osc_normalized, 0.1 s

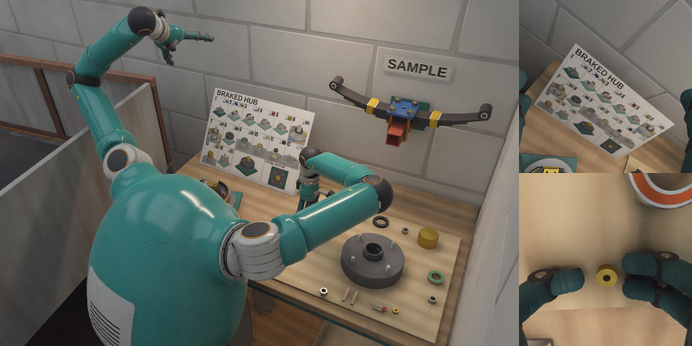R 481 -68 8, 0 -1 -100, -98 -21 0, 28, tips 0 -25 129, 12 20 131, -12 21 130. L 410 352 508, 76 21 -61, 54 -72 43, 126, tips 0 75 145, 12 -74 147, -12 -74 147. Base. Camera -410 -679 1010, 58 54 -61, 66 -75 -4

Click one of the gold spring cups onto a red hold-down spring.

[0.000, 0.000, 0.000, 0.000, 0.000, 0.000, 0.67, 0.000, 0.000, 0.000, 0.000, 0.000, 0.000, 0.000, 0.000, 0.000, 0.000, 0.000, 0.000, 0.000, 0.000, 0.000, -1.00, 0.000, 0.000, 0.000, 0.000, 0.000, 0.000, 0.000, 0.000, 0.000, 0.000, 0.000, 0.000]
